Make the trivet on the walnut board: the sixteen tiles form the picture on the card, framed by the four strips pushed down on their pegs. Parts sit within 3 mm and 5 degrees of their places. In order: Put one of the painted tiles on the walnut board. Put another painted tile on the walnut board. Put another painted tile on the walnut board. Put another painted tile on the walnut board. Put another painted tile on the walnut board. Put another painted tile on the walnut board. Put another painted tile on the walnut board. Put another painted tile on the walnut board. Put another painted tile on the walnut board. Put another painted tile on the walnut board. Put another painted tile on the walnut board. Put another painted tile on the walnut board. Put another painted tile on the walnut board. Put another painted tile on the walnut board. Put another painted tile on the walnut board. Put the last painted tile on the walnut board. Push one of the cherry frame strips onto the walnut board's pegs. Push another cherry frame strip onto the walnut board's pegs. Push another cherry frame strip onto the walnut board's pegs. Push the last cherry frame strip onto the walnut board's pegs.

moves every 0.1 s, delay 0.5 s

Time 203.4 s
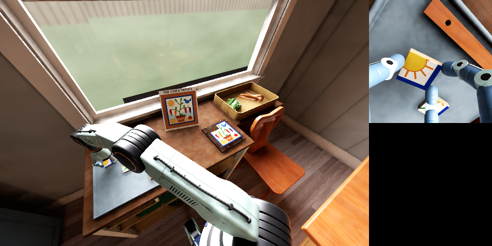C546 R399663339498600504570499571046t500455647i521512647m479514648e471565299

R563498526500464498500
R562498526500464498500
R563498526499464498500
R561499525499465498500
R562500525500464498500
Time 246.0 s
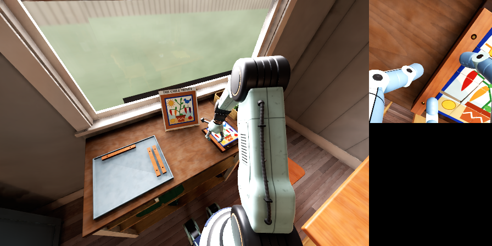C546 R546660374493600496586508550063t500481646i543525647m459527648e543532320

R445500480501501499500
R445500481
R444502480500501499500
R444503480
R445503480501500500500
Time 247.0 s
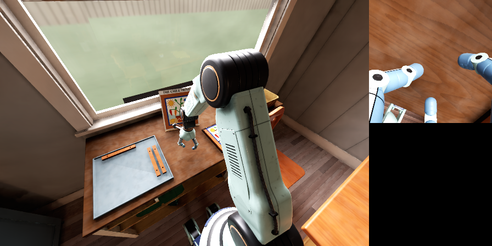C546 R501658358497600498588504548059t500481646i540524646m459524647e522527310

R454507483
R463506487500500500500
R475504491
R484503494500500500500
R490502497
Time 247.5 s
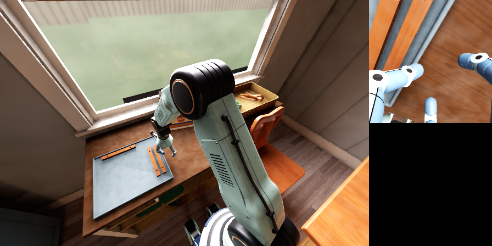C546 R470661348499600499588501547059t500481646i540524646m459524647e507531306

R495502498
R498501499
hold
hold
R499505500
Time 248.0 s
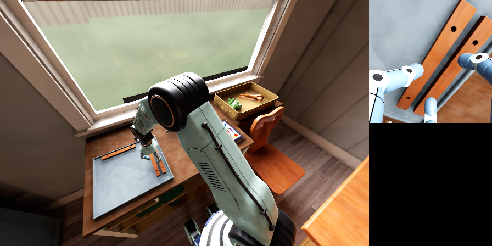C546 R452664342500600500589500546059t500481646i540524646m459524647e496537304

R499510500501501500500
R500510500
R500507500500500500500
R497504499
R495501498
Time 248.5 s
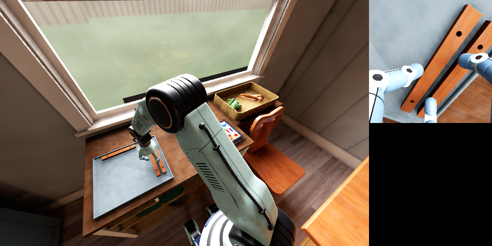C546 R450665341500600500589500546059t500481646i540524646m459524647e496537304

R495500497
Rm501499500
R501501500
R503502502
R502504502
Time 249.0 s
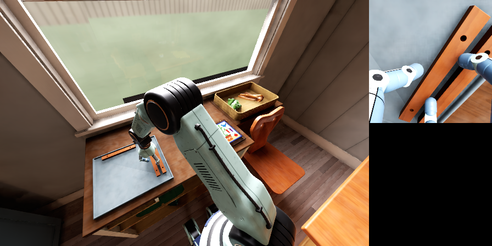C546 R449669341500600500589500546059t500481646i540524646m459524647e493540305

R501505500
R500504500
hold
hold
hold
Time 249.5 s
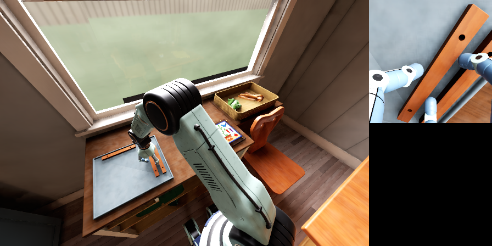C546 R449670341500600500589500546059t500481646i540524646m460523647e493540305

Rt500505500i497498500m503498500
hold
Rt500505500
Rt500507499
Rt500507499
hold
Rt500507498i499497500m501498500
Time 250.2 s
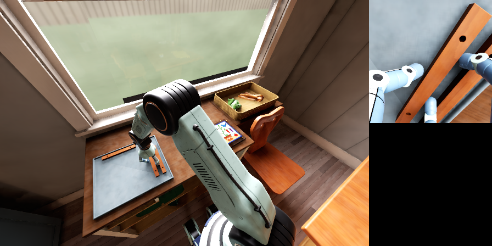C546 R449671341500600500589500546056t500483646i539523646m461523647e493541306

Rt500508497i499496500m502496500
Ri498494501m502495500
Ri498493501m502493500
Ri498492500m503492499
hold
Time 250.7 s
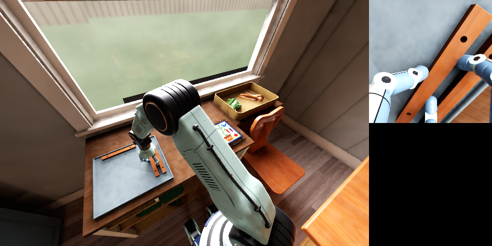C546 R449671341500600500589500546051t500489647i538523646m462523647e493541306

R500499500
R500493500
R500486500
R500481500
R500481499
R500488500
R500496500
hold
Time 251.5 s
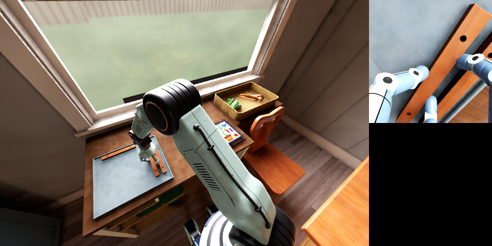C546 R449669341500600500589500546049t500489647i538522648m463522647e493540305

hold
R504498503500502500500
R510497507500504500500
R519495514500508500500
R528494520500511500500
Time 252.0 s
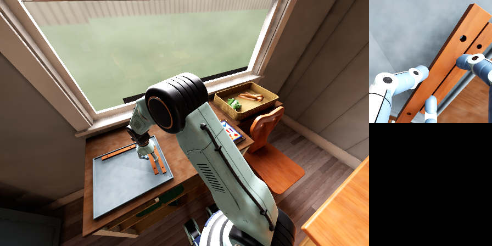C546 R449662341500600500589500546049t500489647i538522648m463522647e496536303

R539494527500515500500
R547494532500519500500
R550494535500520500500
R551495536500521499500
R550496535501521499500
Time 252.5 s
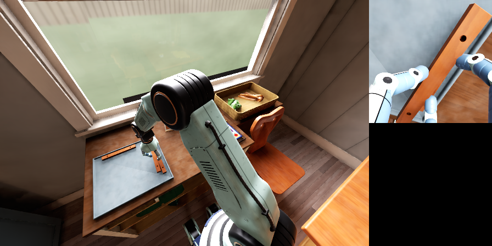C546 R455660345500600500593500537049t500489647i538522648m463522647e499535304

R550497535501520499500
R551498536500520499500
R550499535500520500500
R551499535501521500500
R550500535501520499500
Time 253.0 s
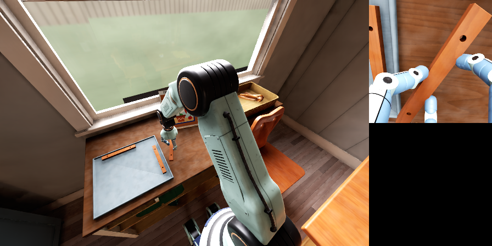C546 R481657363500600500600500502049t500488647i538522648m463522647e511532310

R550502535501520499500
R549503535501520500500
R550503536501520500500
R551504535500520499500
R551505535500521499500
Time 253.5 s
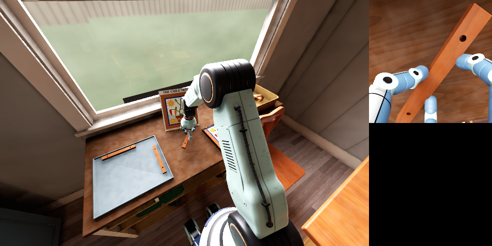C546 R510657382500600501593500463049t500488647i538522647m463522647e524534319

R548506534501520500500
R541506529501516500500
R532506522501512499500
R522505516501509499500
R515504511501507500500
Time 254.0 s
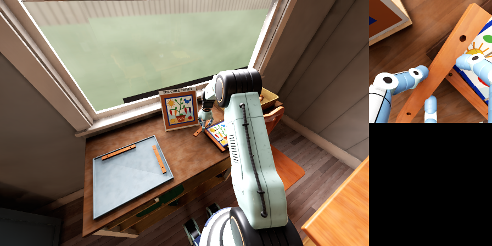C546 R538658401500600500572500431049t500488647i538522647m463522647e537543329

R508502506501504500500
R505501503
hold
hold
hold
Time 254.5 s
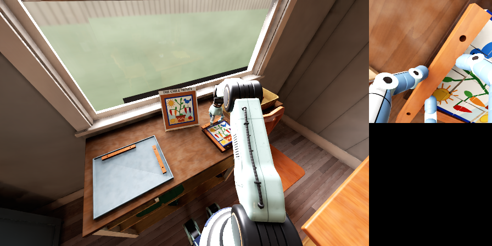C546 R557662414500600501551501414049t500488647i538522647m463522647e548557338

R501499498500496500500
R503498496500491500500
R506497491500483500500
R508497487499474500500
R511496482499465499500
R514495478500457499500
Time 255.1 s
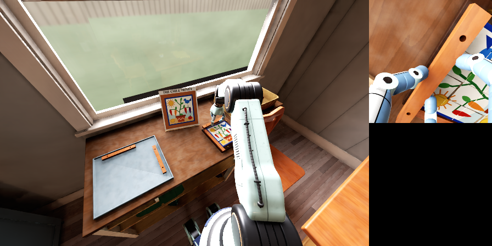C546 R558662415501600502550501413049t500488647i538522647m463522647e549557338

R515496475499453500500
R515497476499453500500
R515498477499453500500
R515499476499453500500
R515499476499453500500
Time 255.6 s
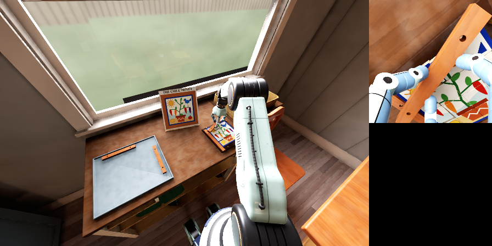C546 R562661409501600501580500440049t500488647i538522647m463522647e550552335

R515499477500452500500
R515500476500452500500
R515502476499453500500
R515502477499453500500
R515502477499453500500
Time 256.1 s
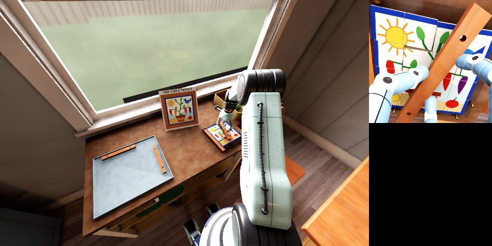C546 R570659396500600501597500525049t500488647i538522647m463522647e553542329

R515503477500453500500
R514504477500454500500
R512504481500461500500
R510503485499469500500
R507502490499478500500
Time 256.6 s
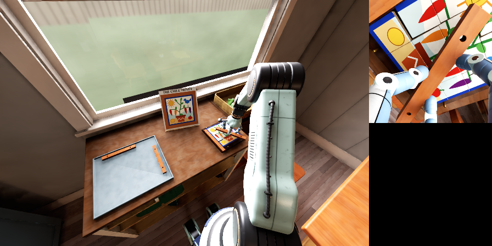C546 R579660381499600500532500595049t500488647i538522647m463522647e558535323

R504502493500486500500
R502502496500492500500
R501501498500496500500
R501501499
hold
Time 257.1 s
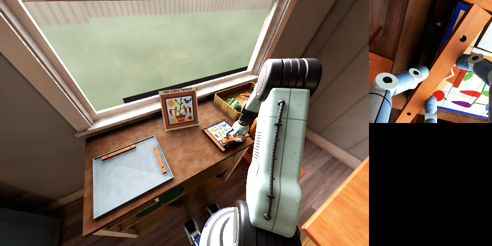C546 R585661371499600499464500593049t500488647i538522647m463522647e560533320

hold
hold
R499502500499499499500
R499505499
R499506500499500499500
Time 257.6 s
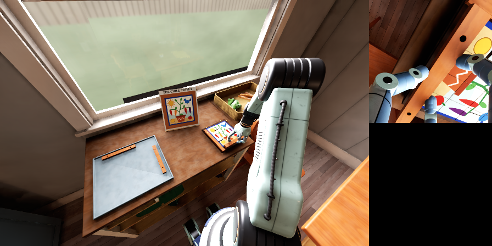C546 R587662369499600499451500587049t500488647i538522647m463522647e561533320

R500505500
R500503500
R500502500
hold
R499502500
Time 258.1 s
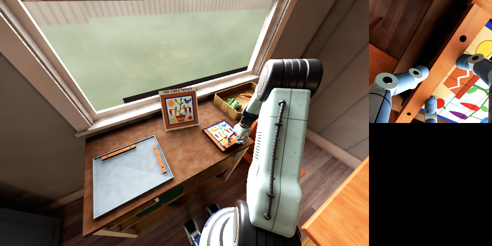C546 R586664369500600498450502587049t500488647i538522647m463522647e561534321

hold
R500502500
hold
hold
hold
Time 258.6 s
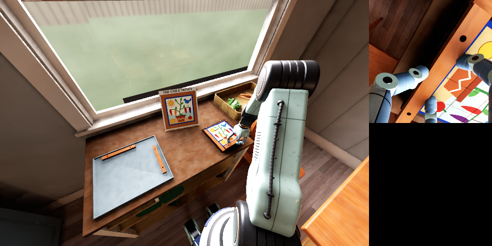C546 R586665369500600498450502587049t500488647i538522647m463522647e561535321

Rt500496499i503502500m497502500
Ri504503500m496502500
Rt500496499i506503500m494503500
Rt500496499i504502500m496502500
Rt500494500i500500499m499500500
Rt500496500m501499500
Rt500499501m502499500
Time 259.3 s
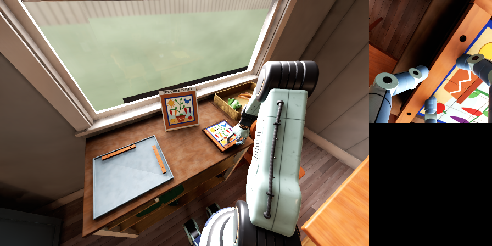C546 R586666369500600498450502587050t500488647i538522647m463522647e561535322

hold
Rt500501500
hold
hold
R500496499
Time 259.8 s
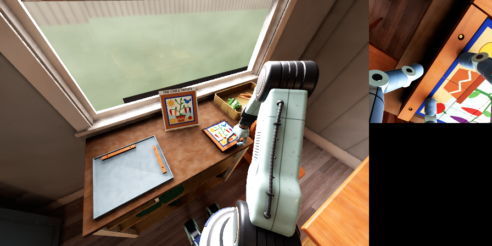C546 R586666369500600498450502587061t500480646i542524647m458524647e561535322

R501492499
R508494495497500498500
R513499491495500496500
R510503494496500496500
R503505498
R500505500
R500505500
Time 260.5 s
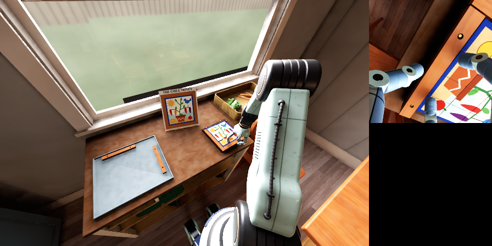C546 R587664368501600497450503587059t500481646i541524647m459524647e561534321

hold
hold
R500490500m499501500
R499478499499501500500
R494480499500502500500
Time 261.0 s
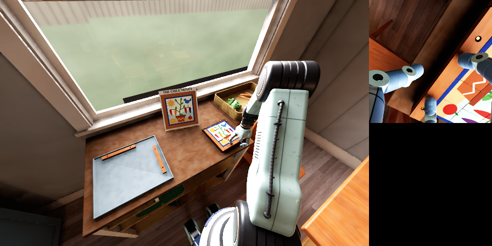C546 R590665366505600493450509586059t500481646i541523646m460523647e562535322

R488492498500504500500
R478498497500508499500m501500500
R466499494501512499500
R452498492502516500500
R443499490502520500500m500499500
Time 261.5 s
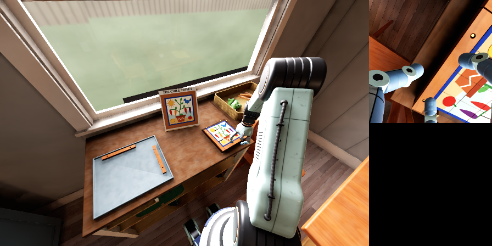C546 R590659366504600493451509587060t500481646i541524646m459524646e561532319

R439500490501522500500
R439500490501522500500
R439500490502521500500
R438501489502522500500
R438502489501522501500
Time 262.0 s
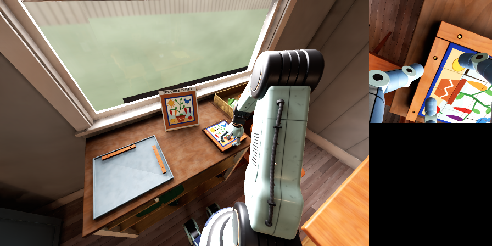C546 R571658363504600494471507596060t500481646i541524646m459524646e553528316

R439502490501521501500
R439503490502521501500
R438503489502522501500
R438503489501522501500
R438504490501522501500
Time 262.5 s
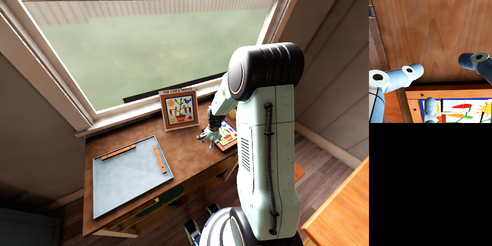C546 R537658358504600496513504599060t500481646i541524646m459523646e537524311

R438505490501522501500
R437506490501522501500
R439506490501522501500
R440506490501521502500
R450506492501518502500
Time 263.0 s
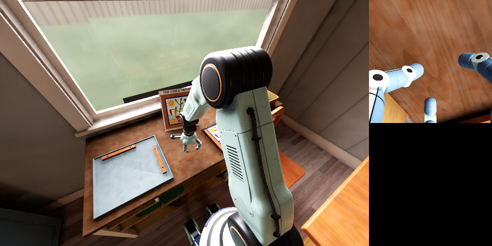C546 R504660352503600497551501586060t500481646i541524646m459523646e523525308

R459505493501515501500
R471504496501510501500
R481503498501506501500
R489502498500504501500
R495501499500502501500
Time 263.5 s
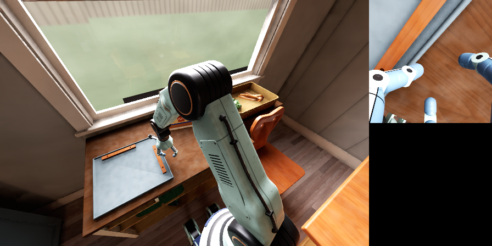C546 R471663347501600499581500559060t500481646i541524646m459523646e507531307

hold
hold
R500500500
hold
R500501500
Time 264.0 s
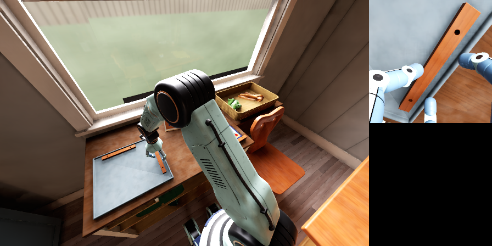C546 R459664345500600500589500546060t500481646i541524646m459523646e500536306

R500507500
R500512500
R500512500
R500510500
R500507500
R500504500
R500502500
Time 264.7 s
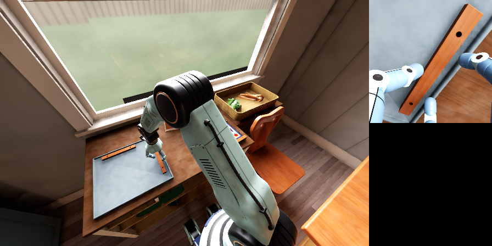C546 R458667345500600500589500546060t500481646i541524646m459523646e499536307

hold
hold
Rt500504501i496498500m504498500
Rt500505500
Rt500506499
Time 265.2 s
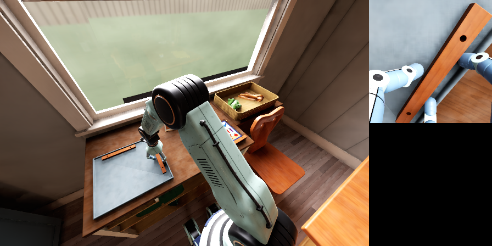C546 R459671345500600500589500546060t500481646i541524646m459523646e498539308

Rt500508498
Rt500507498
Rt500506499i499499500
Rt500506499i499497500m501498500
Ri499495500m501496500
Rt500507497i499493500m501495500
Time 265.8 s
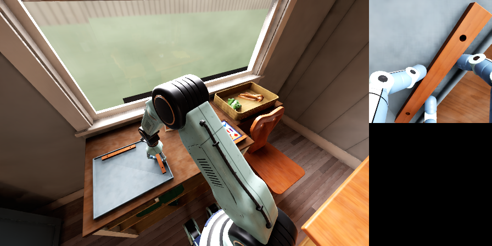C546 R459671345500600500589500546052t500486647i538522646m462522647e497539308

Rt500507497i498492500m502494500
Rm502493500
hold
R500499500
R500493500
R500486500
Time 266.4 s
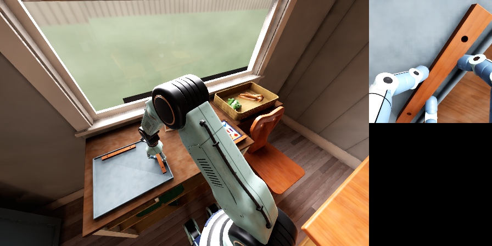C546 R459671345500600500589500546050t500489647i538523647m462523647e497539308

R500481500
R500480500
R500487500
hold
hold
R505499502500497499500
